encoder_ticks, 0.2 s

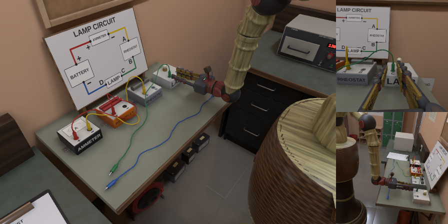R joints 30 50 61 62 148 80 -1, 706 -228 85, 100 2 -8, 2 -100 8, 28. Torso joints 377. Base. Camera 112 548 710, 48 -57 -66, -76 -64 0
2393,2613,2740,2758,3736,2953,2039,28,377,0,0,2048

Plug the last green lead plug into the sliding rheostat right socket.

2418,2514,2777,2829,3648,2926,1865,28,377,0,0,2048
